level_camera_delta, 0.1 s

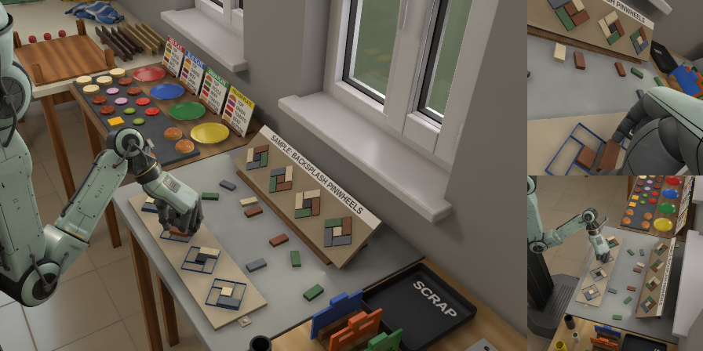R -197 884 968, -9 100 -4, 97 8 -22, 26, tips 19 25 149, 20 87 150, 8 53 80, -13 50 71. Base. Camera 930, 1 60 80, 100 -1 0

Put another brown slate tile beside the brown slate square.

R500503500500500500485t500505499i501495499m500500500r500500500 B500500500
